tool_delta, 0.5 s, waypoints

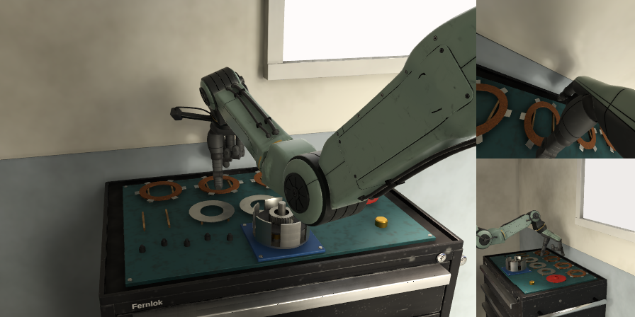R -39 433 1009, 0 100 0, 11 0 99, 79, tips 19 -12 148, 19 120 150, 8 53 89, -13 48 80. Base. Camera 476, 0 37 93, 100 0 0

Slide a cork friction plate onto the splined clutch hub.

R501502527500500500501t500500500i500504498m500500499r500500499 B500500500
